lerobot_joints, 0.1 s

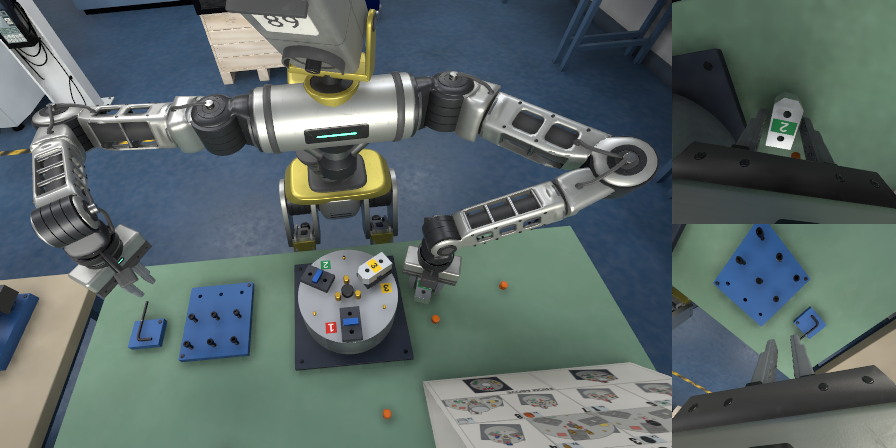R joints 80 98 -71 126 -84 96 -30, 289 -401 182, 0 0 -100, 86 -52 0, 20. L joints 90 50 -120 135 -112 69 67, 279 172 20, 0 0 -100, 38 93 0, 47. Torso joints 394. Base. Camera 610 -21 757, -59 0 -81, 9 99 -6
{"right_j1.pos": 79.6, "right_j2.pos": 98.0, "right_j3.pos": -71.3, "right_j4.pos": 125.9, "right_j5.pos": -83.8, "right_j6.pos": 96.2, "right_j7.pos": -30.4, "right_grip.pos": 18, "left_j1.pos": 90.4, "left_j2.pos": 49.6, "left_j3.pos": -120.5, "left_j4.pos": 134.6, "left_j5.pos": -111.9, "left_j6.pos": 68.8, "left_j7.pos": 66.8, "left_grip.pos": 43, "t1.pos": 394.3, "forward.pos": 0.0, "left.pos": 0.0, "turn_left.pos": 0.0}

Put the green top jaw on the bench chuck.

{"right_j1.pos": 79.6, "right_j2.pos": 97.9, "right_j3.pos": -71.3, "right_j4.pos": 125.9, "right_j5.pos": -83.8, "right_j6.pos": 96.2, "right_j7.pos": -30.4, "right_grip.pos": 18, "left_j1.pos": 90.5, "left_j2.pos": 49.7, "left_j3.pos": -120.5, "left_j4.pos": 134.6, "left_j5.pos": -111.9, "left_j6.pos": 68.8, "left_j7.pos": 66.8, "left_grip.pos": 6, "t1.pos": 394.3, "forward.pos": -0.2, "left.pos": 0.0, "turn_left.pos": 0.0}
